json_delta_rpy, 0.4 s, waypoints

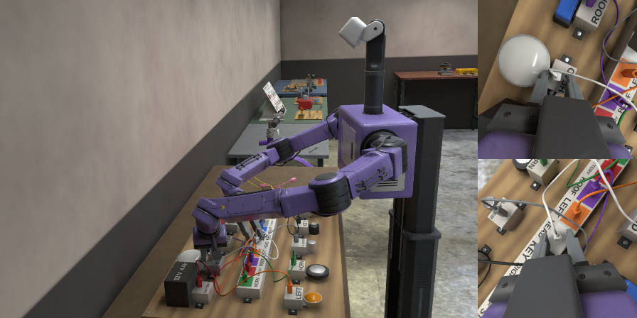R 460 142 71, -38 55 -74, 82 57 0, 32. L 597 253 70, 4 -47 -88, -100 -8 0, 32. Base. Camera 485 1488 749, 1 -96 -29, -100 0 -4

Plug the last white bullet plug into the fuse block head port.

{"right": {"position": {"x": 3.9, "y": -2.0, "z": 12.8}, "rotation": {"roll": -0.1, "pitch": 0.3, "yaw": -0.2}, "grip": 0.33}, "left": {"position": {"x": 1.2, "y": 0.9, "z": 0.2}, "rotation": {"roll": -0.4, "pitch": 0.0, "yaw": 0.1}}, "base": {"forward": 0.1, "left": 0.0, "turn_left": -0.1}}
